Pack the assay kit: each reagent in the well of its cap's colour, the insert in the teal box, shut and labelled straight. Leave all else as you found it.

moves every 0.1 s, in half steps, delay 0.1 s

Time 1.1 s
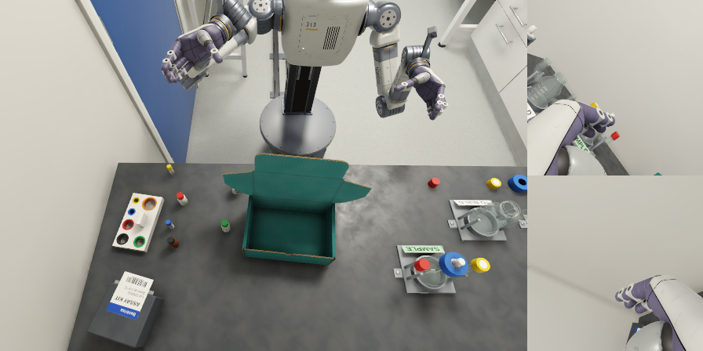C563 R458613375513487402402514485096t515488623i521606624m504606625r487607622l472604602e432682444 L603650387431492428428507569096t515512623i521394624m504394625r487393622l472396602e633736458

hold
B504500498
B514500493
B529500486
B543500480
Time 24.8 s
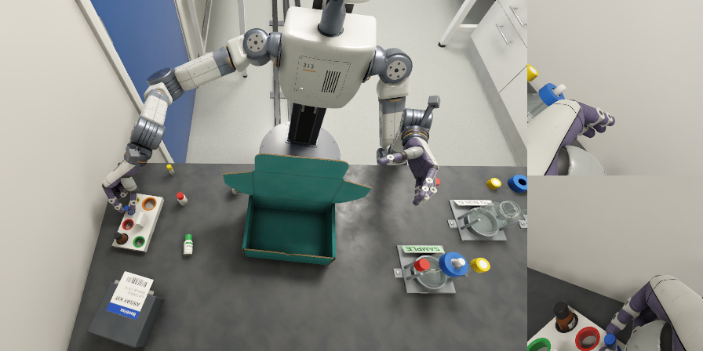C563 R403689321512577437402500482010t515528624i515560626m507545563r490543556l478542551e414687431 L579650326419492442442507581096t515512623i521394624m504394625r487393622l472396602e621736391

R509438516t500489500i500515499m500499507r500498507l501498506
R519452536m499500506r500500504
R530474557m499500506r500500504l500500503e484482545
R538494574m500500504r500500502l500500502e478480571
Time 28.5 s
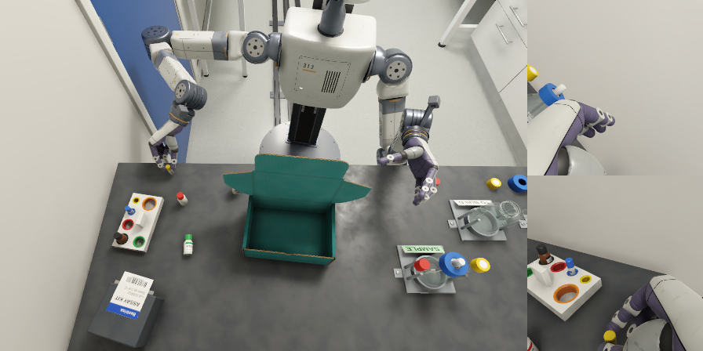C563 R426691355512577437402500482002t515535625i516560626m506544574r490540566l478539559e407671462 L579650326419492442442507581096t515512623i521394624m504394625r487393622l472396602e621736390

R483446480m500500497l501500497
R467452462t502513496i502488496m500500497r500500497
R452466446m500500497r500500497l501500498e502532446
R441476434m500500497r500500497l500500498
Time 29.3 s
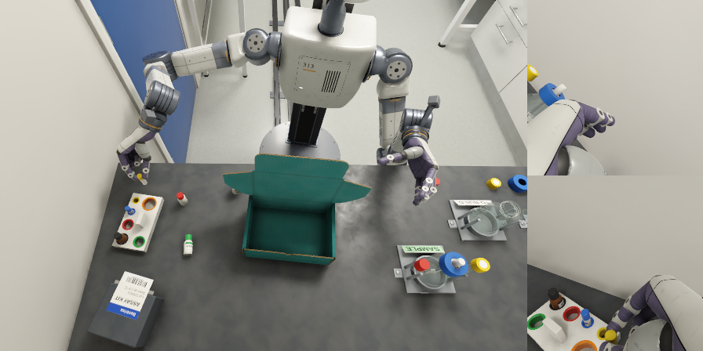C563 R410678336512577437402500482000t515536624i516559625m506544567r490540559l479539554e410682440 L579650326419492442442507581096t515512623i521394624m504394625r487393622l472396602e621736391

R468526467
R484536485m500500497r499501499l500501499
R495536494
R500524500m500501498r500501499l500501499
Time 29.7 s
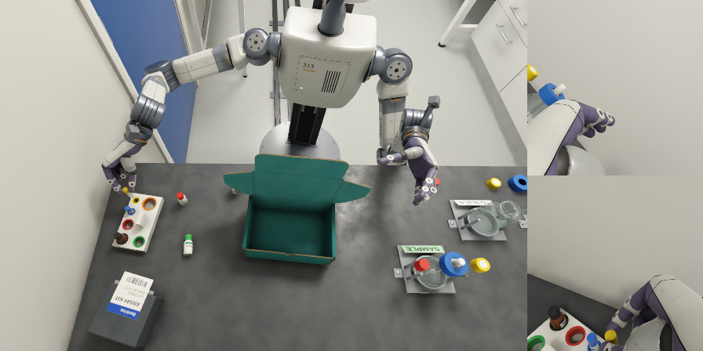C563 R405682330512577437402500482000t515536624i516559625m506544564r490541557l478540552e411684439 L579650326419492442442507581096t515512623i521394624m504394625r487393622l472396602e621736391

hold
hold
R500498500r499501499
hold
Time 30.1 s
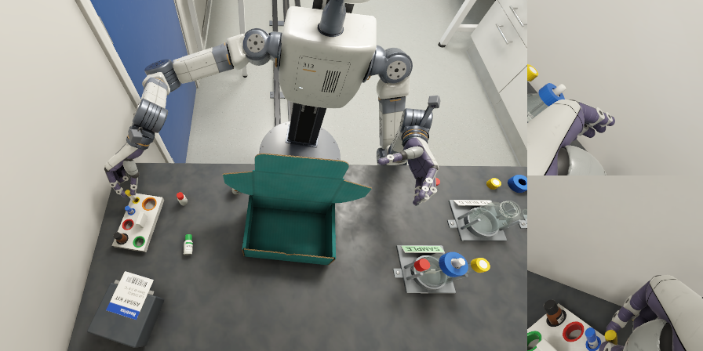C563 R405684330512577437402500482001t515536624i516559625m506545563r490542556l478541551e411684439 L579650326419492442442507581096t515512623i521394624m504394625r487393622l472396602e621736391

R502502499
R502506499
R502514499
R502522499
R502528499
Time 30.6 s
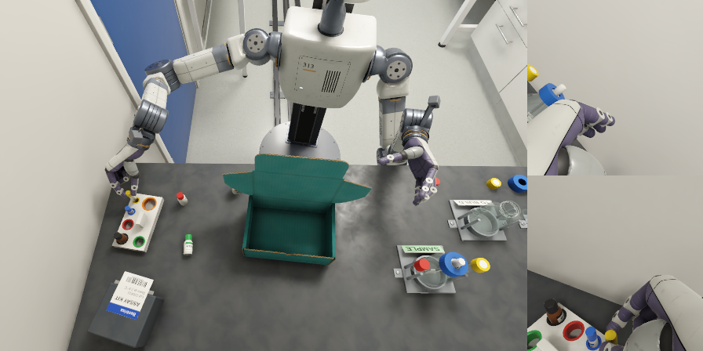C563 R405686330511577437402500482001t515536624i516559625m506545563r489542556l478541551e411685440 L579650326419492442442507581096t515512623i521394624m504394625r487393622l472396602e621736391

R500528500
R500522500
R500512500
hold
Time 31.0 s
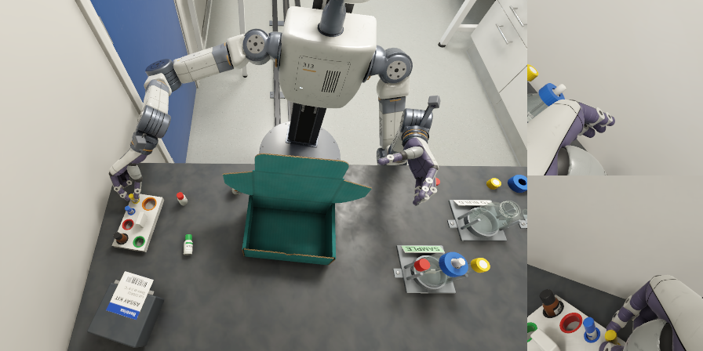C563 R405691330512577437402500482001t515536624i516559625m506545563r489542556l478541551e411686441 L579650326419492442442507581096t515512623i521394624m504394625r487393622l472396602e621736391

hold
R500498500t502509497i501491497r500501500
R500496500t501503499i500497499
R500486500t500499500i500501500r500499500
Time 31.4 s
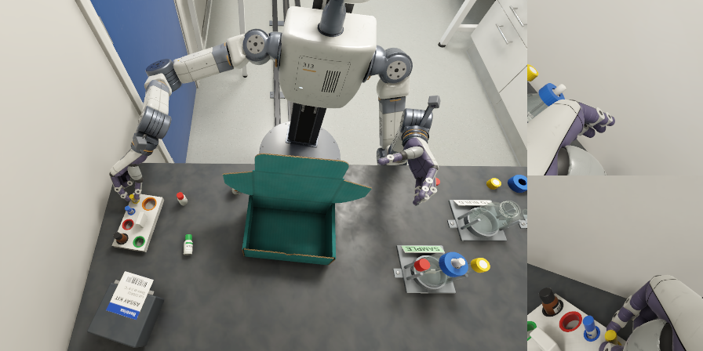C563 R405691330512577437402500482002t515536624i516560625m506545563r490543556l478541551e411686441 L579650326419492442442507581096t515512623i521394624m504394625r487393622l472396602e621736391

R500472500t500497500i500503500r500499500
R500450500498498501500t500495500i500505500e499486488
R503438500498496504500t500482500i500517500m500499505r500500503l500499501e498478484
R508444497498488511500t500479500i499519500m500499504r500499504l501498505
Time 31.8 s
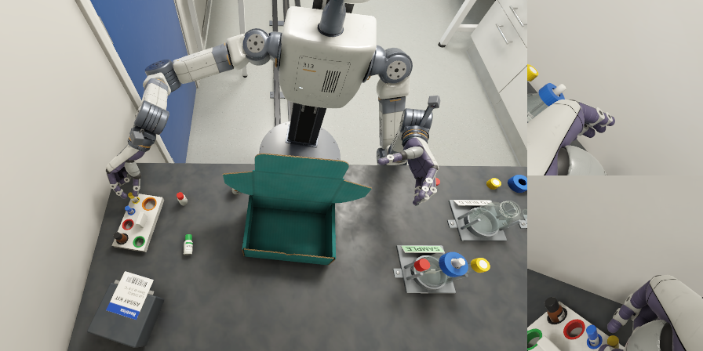C563 R405682330511576436402499481013t515529625i516567626m506545564r490542557l478541552e411684439 L579650326419492442442507581096t515512623i521394624m504394625r487393622l472396602e621736391

R514462495498480521500t500484500i499514500m500499508r500499507l500499504
R518484491497470530500m500499507
R521498492495466534500i500501500m500500506r500500504l500500502
R523508490494464535500
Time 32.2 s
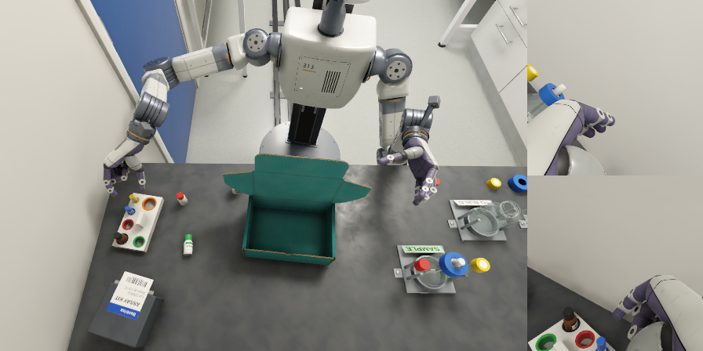C563 R409678328509577437409481464035t515513625i515581626m506543573r490541564l478540556e410682442 L579650326419492442442507581096t515512623i521394624m504394625r487393622l472396602e621736390

R523510490492464536500r500500502
R523508490492462536500m500500501l501500502
R523506490495462536500
R521506492495464534500
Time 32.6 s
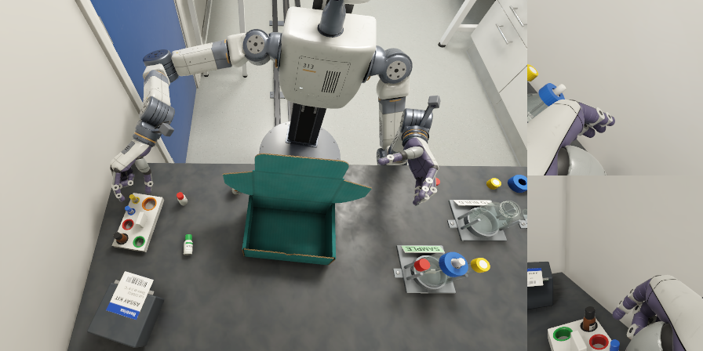C563 R413679327506576435428458444035t515512625i515581625m506544574r490541566l479540558e409681449 L579650326419492442442507581096t515512623i521394624m504394625r487393622l472396602e621736390

R520508490495466534500l500500501
R520508490494466535500
R522508489494466535500
R521508492494464535500
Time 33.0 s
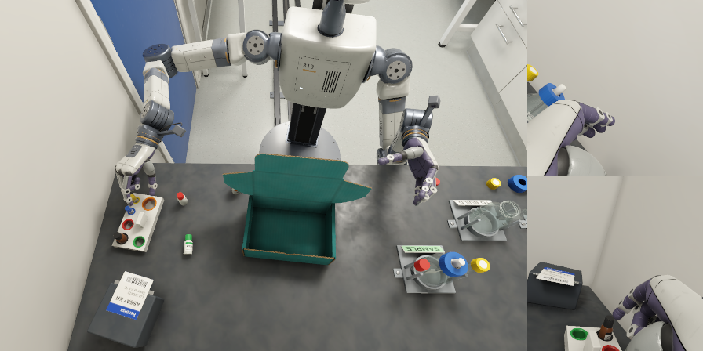C563 R417681324504574433455441432035t515512625i515581625m506544574r490540566l478540559e408679452 L579650326419492442442507581096t515512623i521394624m504394625r487393622l472396602e621736390

R521508492494464535500
R523508490494462535500
R523506490496464535500
R522508489495464536500
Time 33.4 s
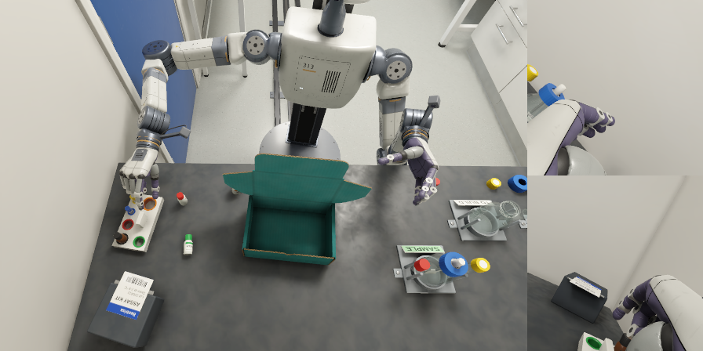C563 R422682323503572431489432428035t515512625i515581625m506544574r490540566l478540559e408677454 L579650326419492442442507581096t515512623i521394624m504394625r487393622l472396602e621736390

R523508490495464536500
R518508491494466532500
R515504494496472528500
R515504494496474525500
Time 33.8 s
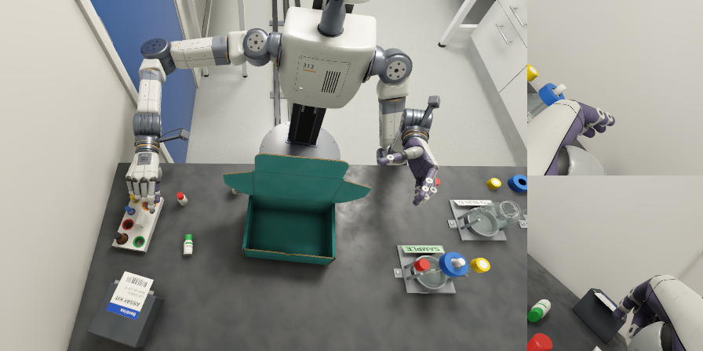C563 R425683321503570429520430432035t515512625i515581625m506544574r490540566l478540559e408675452 L579650326419492442442507581096t515512623i521394624m504394625r487393622l472396602e621736390

R518506491496472528500
R520508490496468531500
R521508492494464535500
R521506492495462536500
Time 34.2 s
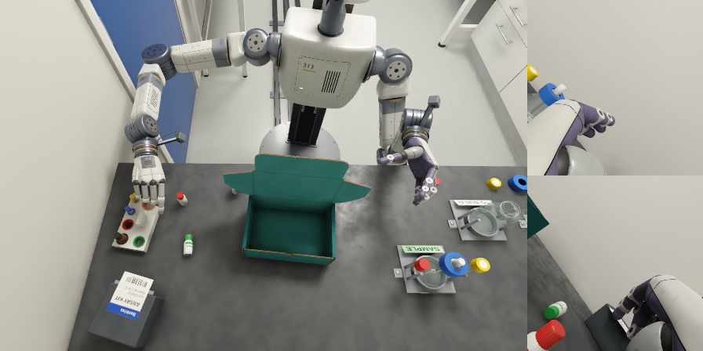C563 R429685319504568427548435441035t515512625i515581625m506544574r490540566l478540559e409680448 L579650326419492442442507581096t515512623i521394624m504394625r487393622l472396602e621736390

R523506490493462538500
R523506490495464536500
R522510489495464536500e510514460
R522508489495464536500e510508457
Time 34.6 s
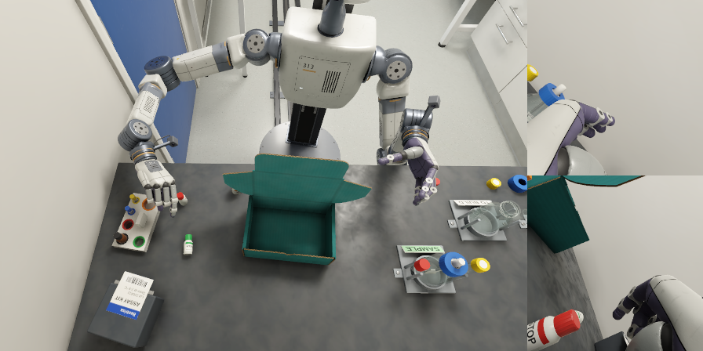C563 R434686317506566425576449460035t515512625i515581625m506544574r490540566l478540559e411684440 L579650326419492442442507581096t515512623i521394624m504394625r487393622l472396602e621736390

R522508489495464536500e512508453
R520506490495464536500e512504453
R520506490495464534500
R520506490495466534500
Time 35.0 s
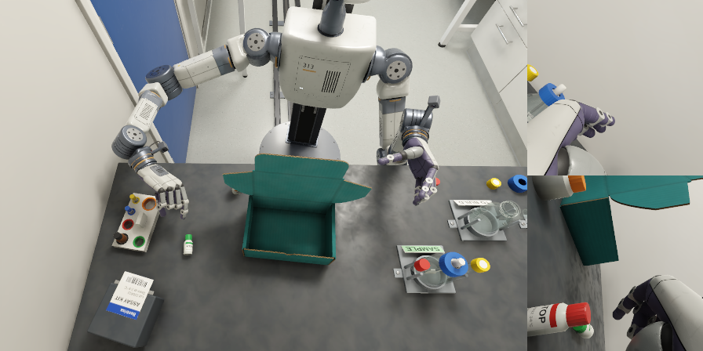C563 R438687315508565424593468483035t515512625i515581625m506544574r490540566l478540559e413685431 L579650326419492442442507581096t515512623i521394624m504394625r487393622l472396602e621736390

R520508490495466534500
R518506491497468532500
R515504494496476525500
R509502496498484517500
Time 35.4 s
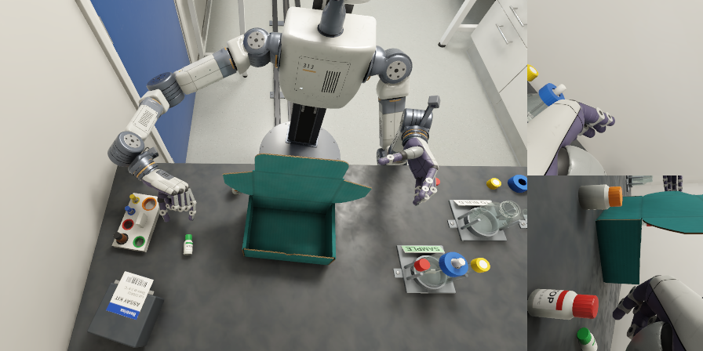C563 R442688314511564424599489505035t515512625i515581625m506544574r490540566l478540559e416684422 L579650326419492442442507581096t515512623i521394624m504394625r487393622l472396602e621736390

hold
R502500499
R503502500500500500500
hold
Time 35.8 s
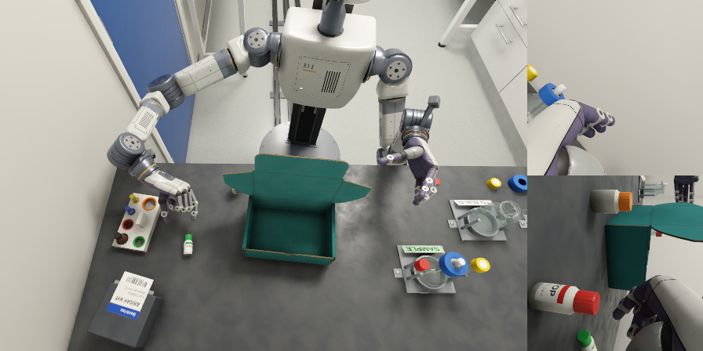C563 R443689313511564424599492508035t515512625i515581625m506544574r490540566l478540559e417684421 L579650326419492442442507581096t515512623i521394624m504394625r487393622l472396602e621736390

R500500500t500501500i500499500
R502504496t500505500i500495500
R507512490
R513526480t500505500i500495500
R517534472t500504500i500495500
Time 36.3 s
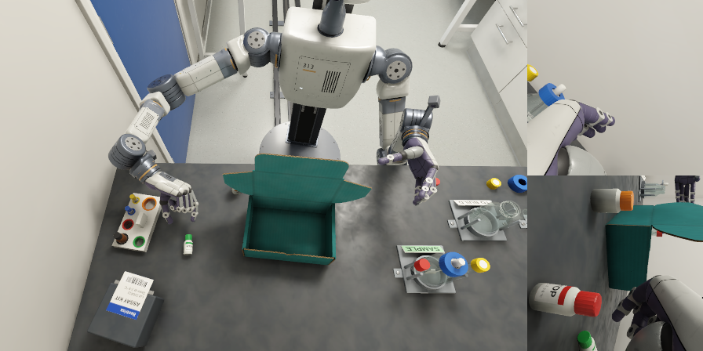C563 R444690312511564424599492508029t515516625i515576626m506544574r490540566l478540559e418685420 L579650326419492442442507581096t515512623i521394624m504394625r487393622l472396602e621736390

R516538468500502500500t500504500i500495500
R513536468t500504500i500495500
R510528473t500504500i500495500
R504520479t500505500i500495500
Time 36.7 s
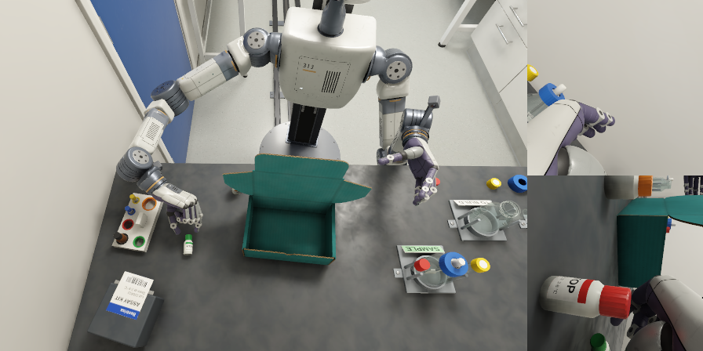C563 R447698306511564424599492508021t515521625i515571626m506544574r490540566l478540559e421688415 L579650326419492442442507581096t515512623i521394624m504394625r487393622l472396602e621736390

R500512487t500505500i500494500
Rt500505500i500494500
Rt500505500i500494500
Rt499505500i500494500
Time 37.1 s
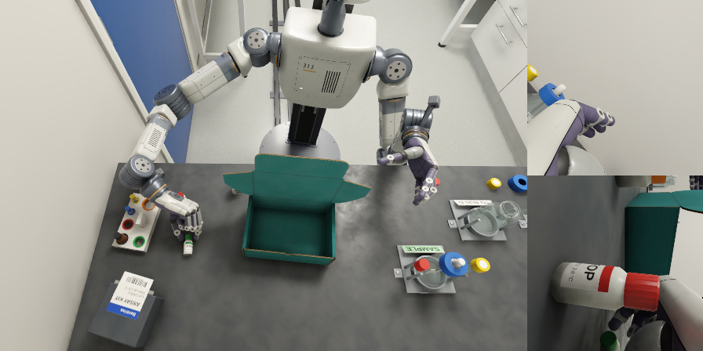C563 R447700304511564424599492508012t515527625i515564626m506544574r490540566l478540559e422689414 L579650326419492442442507581096t515512623i521394624m504394625r487393622l472396602e621736390

Rt500505500i501494500
Rt500506500i501494500
Rt501505498i501495498
Rt501510497i501490496m500500497r500500498l501500498
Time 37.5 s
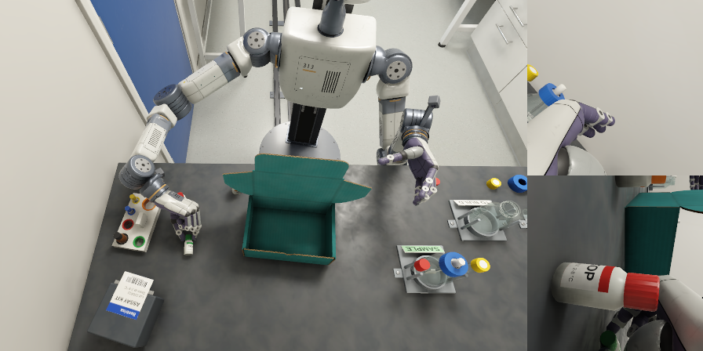C563 R447700304511564424599492508007t515530625i516560627m506544574r490540566l478540559e422689414 L579650326419492442442507581096t515512623i521394624m504394625r487393622l472396602e621736390

R500498500t501515495i502485494r500500497
R500492500m500500497l501500497
R500478500t501515495m500500497r500500497e496482498
R502462499m500500497r500500497l500500498
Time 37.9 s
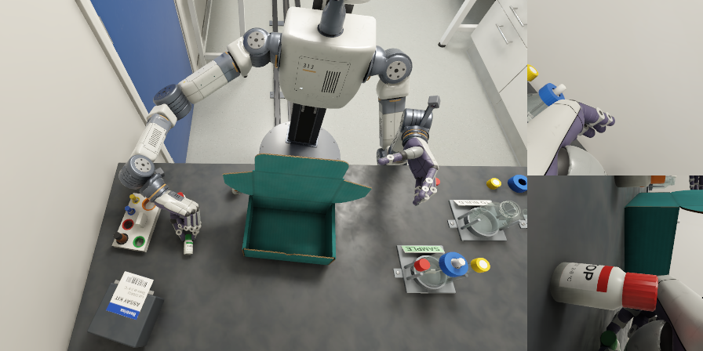C563 R447699304511564424599492508006t515531624i516559625m506544571r490540563l479540556e422687414 L579650326419492442442507581096t515512623i521394624m504394625r487393622l472396602e621736390

R500446500i503485495m500500497l500500498
R500440500502502499500m500500497r500500497l500500498
R494444499502508493500
R492458499505516484500m500500497r500501497l500501498
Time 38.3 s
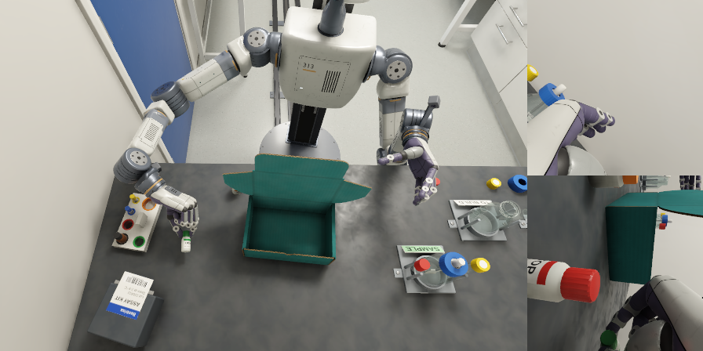C563 R447688304510564424599492507005t515531624i517559626m507544567r490540560l479540554e421682412 L579650326419492442442507581096t515512623i521394624m504394625r487393622l472396602e621736391

R486476498508524477500
R483486498508528471500t502514496m500500497r500501498l500501498
R480494497509532468500
R479494498510534467500
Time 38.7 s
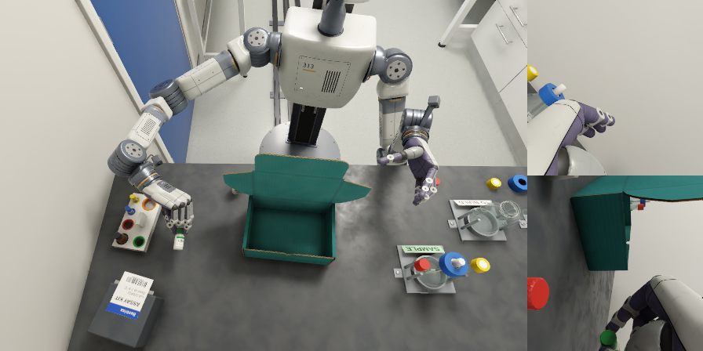C563 R444683303509567426596475489005t515531624i517559626m507544564r490541557l478541552e420683415 L579650326419492442442507581096t515512623i521394624m504394625r487393622l472396602e621736391

R478492497512536466500m500501499r500501499l500501499
R479492496511536464500
R478492497511536464500e486496528
R479492498511534464500e486494525
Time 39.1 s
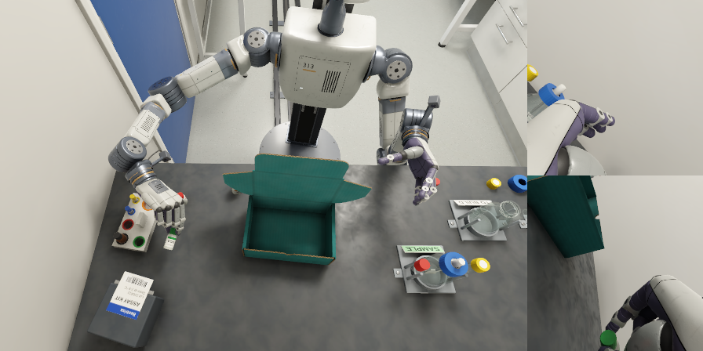C563 R440682303507571430582456464006t515531624i517559626m507545563r490542556l478542551e417684420 L579650326419492442442507581096t515512623i521394624m504394625r487393622l472396602e621736391

R479492498512534466500e488492524
R480494497510532467500e490492523
R479492496509534468500
R480494497510534467500
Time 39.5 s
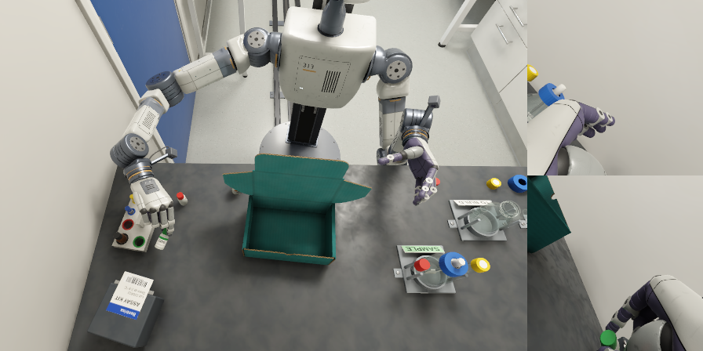C563 R435681302509575434559443443006t515531624i517559626m507545563r490542556l478542551e415682424 L579650326419492442442507581096t515512623i521394624m504394625r487393622l472396602e621736391

R478492497512534466500
R478492497511536464500
R478492497510536467500t503515496r499501500
R480492497510534467500
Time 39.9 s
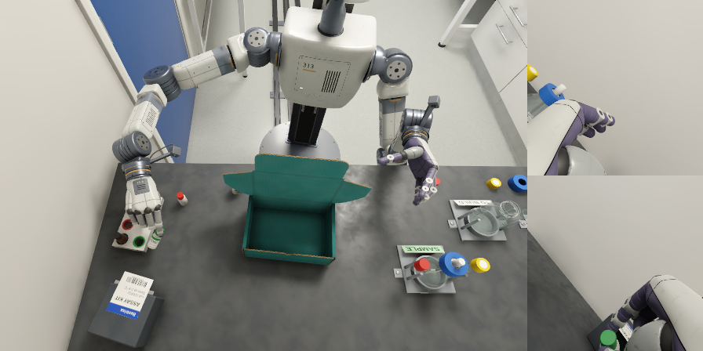C563 R431680302511578438529438427006t515531624i517559626m507545563r490542556l478542551e413678427 L579650326419492442442507581096t515512623i521394624m504394625r487393622l472396602e621736391

R480492497510532467500
R479494498512534466500
R476494498511536464500
R476492498511536464500
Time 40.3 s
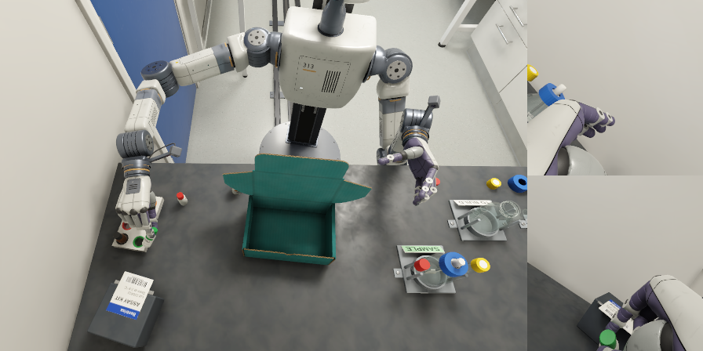C563 R427678301515580442498441419006t517531624i517559626m507545563r489543556l478542551e413676428 L579650326419492442442507581096t515512623i521394624m504394625r487393622l472396602e621736391

R478494497512536463500
R479492496512536463500
R479494496512536466500
R478494497510534467500
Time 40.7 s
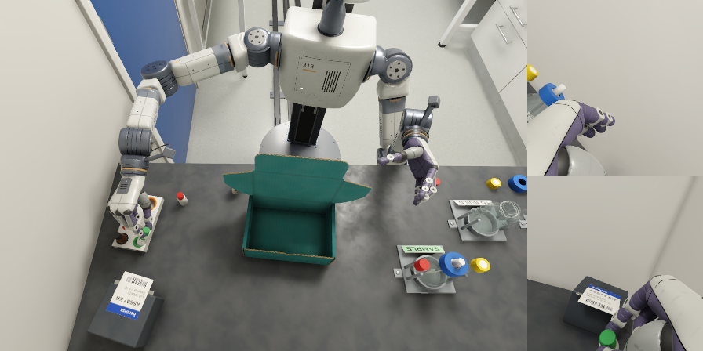C563 R423677301521580444464453419006t517531624i517559626m507545563r489543556l478542551e413675426 L579650326419492442442507581096t515512623i521394624m504394625r487393622l472396602e621736391

R479494498510534467500
R479494498510534467500e505488484
R479492498512534466500
R478492497512534466500
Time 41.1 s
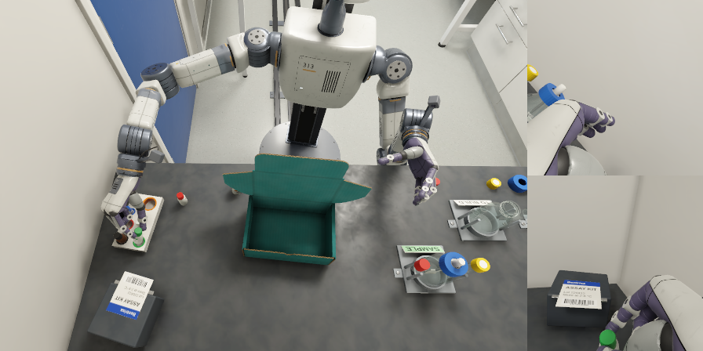C563 R419676300526579445437470428006t517531624i517559626m507545563r489543556l478542551e415673422 L579650326419492442442507581096t515512623i521394624m504394625r487393622l472396602e621736391

R478494497512534466500
R478498497512534466500
R483510498510528473500
R487528500507520482500
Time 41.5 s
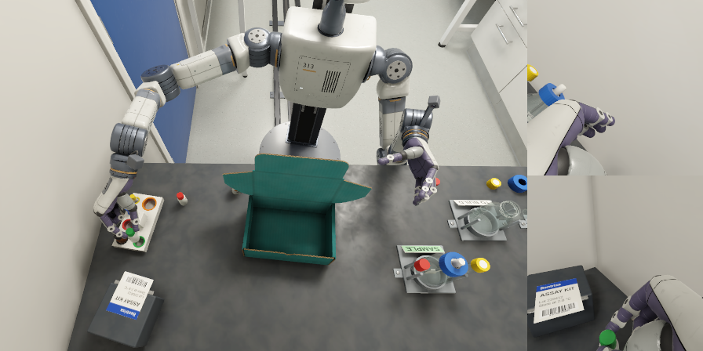C563 R414675299532577445418493444006t517531624i517559626m507545563r489543556l478542551e417672417 L579650326419492442442507581096t515512623i521394624m504394625r487393622l472396602e621736391

R493540500504512492500
R497540500502504496500
R500528500
hold
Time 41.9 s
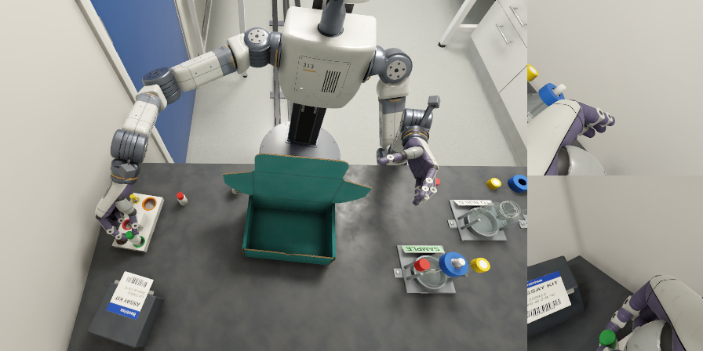C563 R413682299533577445414500449006t517531624i517559626m507545563r489543556l478542551e417674418 L579650326419492442442507581096t515512623i521394624m504394625r487393622l472396602e621736391

hold
hold
R500504500
R498510501
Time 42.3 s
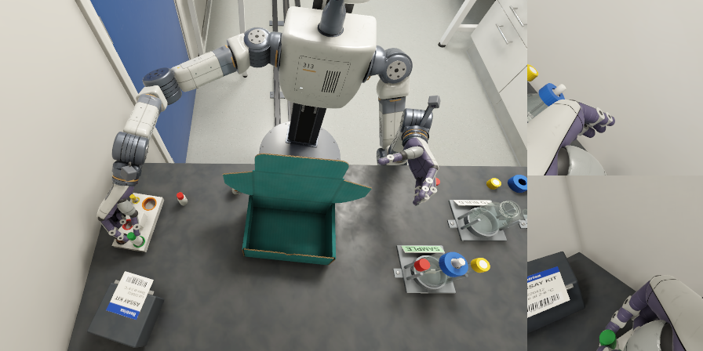C563 R413683299533577445414500449006t517531624i517559626m507545563r489543556l478542551e417675418 L579650326419492442442507581096t515512623i521394624m504394625r487393622l472396602e621736391

R497518502
R497524502
R498528501
R500528500
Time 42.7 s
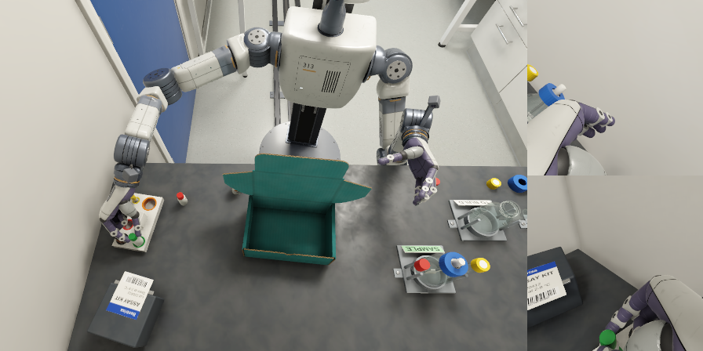C563 R413687300533577445414500449006t516531624i517559626m507545563r489543556l478542551e416676419 L579650326419492442442507581096t515512623i521394624m504394625r487393622l472396602e621736391

R499518498
hold
R500500500
hold
hold
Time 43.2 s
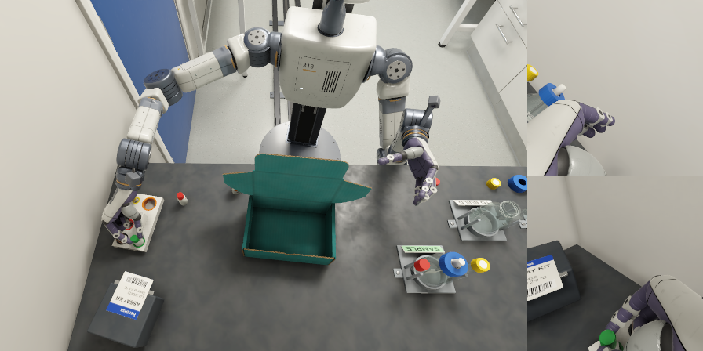C563 R413690300533577445414500449006t516531624i517559626m507545563r489543556l478542551e416677419 L579650326419492442442507581096t515512623i521394624m504394625r487393622l472396602e621736391

Rt501507498i500492497
R500496500t501500500i500499500
R500494500t500498500i500502500
R500486500t500496500i500504500
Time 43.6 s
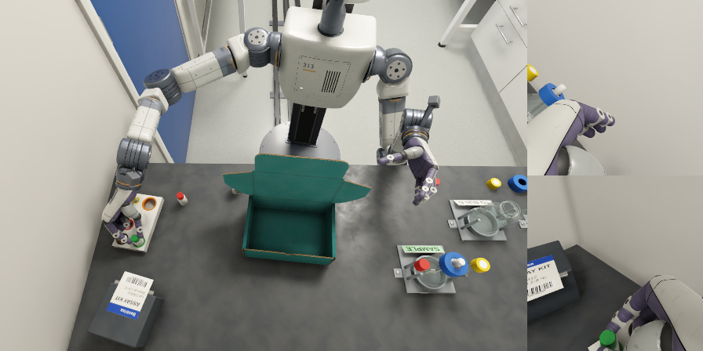C563 R413689300533577445414500449008t517529625i517560626m507545563r489543556l478542551e416677419 L579650326419492442442507581096t515512623i521394624m504394625r487393622l472396602e621736391

R500466500t500490499i500512499m500500502r500499502l500499501e500484497
R502442503t499481499i499521499m500500504r500498504l501497503e499470496
R512436519500502500500t499486500i499517500m500500506r500499503l500499504e495472504
R522448536500506500500t499493500m500500506r500499506l501499503
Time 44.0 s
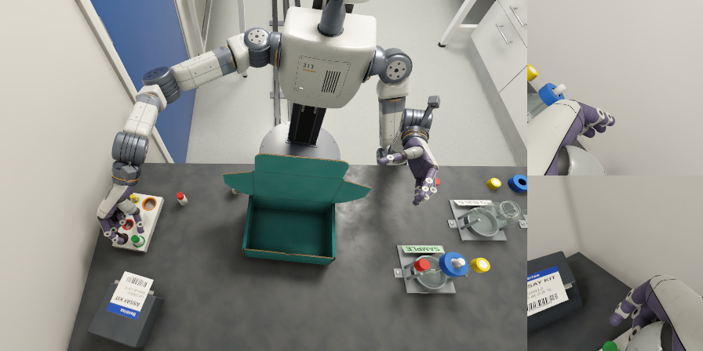C563 R414680301532577444414500449033t516514624i516579625m507545567r490541559l478540553e416673419 L579650326419492442442507581096t515512623i521394624m504394625r487393622l472396602e621736391

R534472559500508500500m500500506l501499505
R545494576500508500500m500499505r500499505
R552508586500510500500r500500502l500500504
R553512588502510499500r500500502l500500502
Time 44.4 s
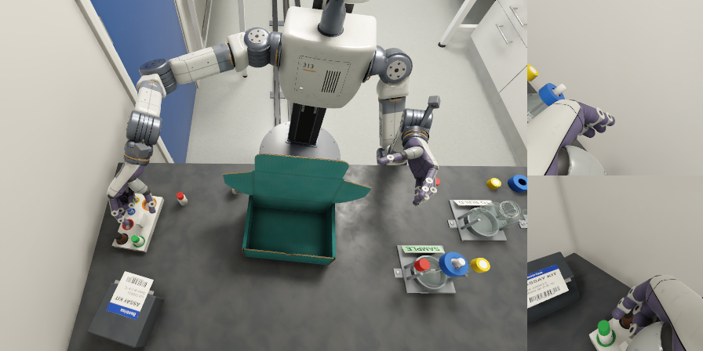C563 R421677315528576442411499455035t515513624i515581626m507544573r490540565l479539558e412673429 L579650326419492442442507581096t515512623i521394624m504394625r487393622l472396602e621736391

R555512586502510499500
R553512588502510499500
R552510586500510500500
R548510581500508500500
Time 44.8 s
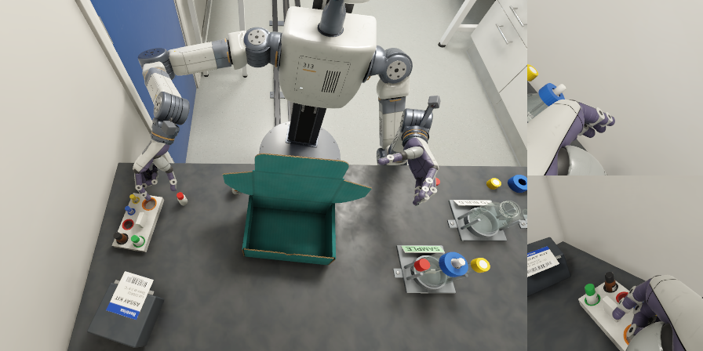C563 R431679332524576440407499462035t515513624i515581626m507544574r490540566l478539560e409672441 L579650326419492442442507581096t515512623i521394624m504394625r487393622l472396602e621736391

R540508563502506499500
R527508542
R513506520502502499500
hold
